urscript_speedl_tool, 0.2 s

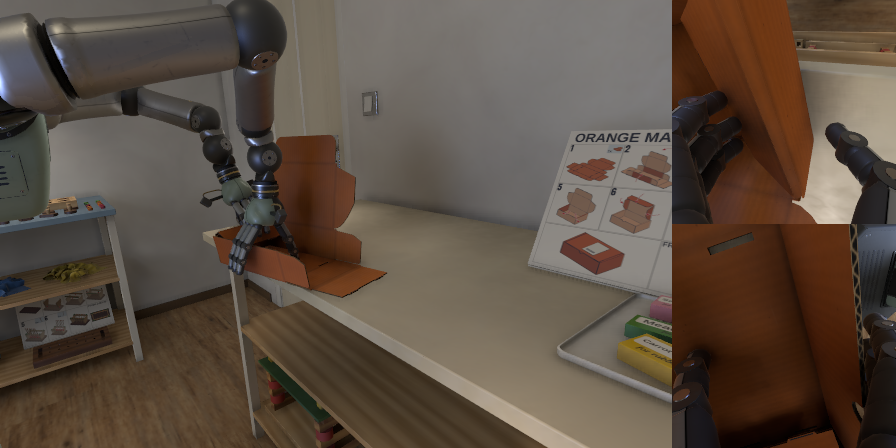R -182 301 903, -9 99 -5, -81 -10 -58, 126, tips 0 -76 145, 23 74 147, 0 74 147, -23 74 146. L -238 272 1054, 31 94 -15, -46 29 84, 74, tips 0 47 145, 23 -55 147, 0 -45 147, -23 -45 147. Base. Camera 326, -2 24 97, 100 7 0

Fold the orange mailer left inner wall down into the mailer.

speedl(in_tool([0.000, 0.000, 0.000, 0.00, 0.00, 0.00]), a=5) # right
rq_move(0) # right
set_thumb([0.000, 0.000, 0.000]) # right
set_index([0.000, 0.000, 0.000]) # right
set_middle([0.000, 0.000, 0.000]) # right
set_ring([0.000, 0.007, -0.002]) # right
speedl(in_tool([0.019, -0.011, -0.006, -0.44, 0.14, -0.27]), a=5) # left
rq_move(116) # left
set_thumb([0.000, -0.010, 0.000]) # left
set_index([0.000, 0.000, 0.000]) # left
set_middle([0.000, -0.033, 0.000]) # left
set_ring([0.000, 0.000, 0.000]) # left
set_base([0.000, 0.000, 0.00])
